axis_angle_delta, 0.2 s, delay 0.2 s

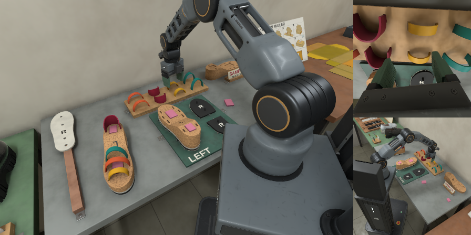R 434 -410 90, 0 1 -100, -55 -84 -1, 73. Base. Camera 203 361 555, 21 -72 -66, -97 -24 -5

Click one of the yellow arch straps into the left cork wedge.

position: 2.2 -5.0 -2.0; rotation: -0.05 0.00 -1.00 12.7
base: 0.0 0.0 0.0
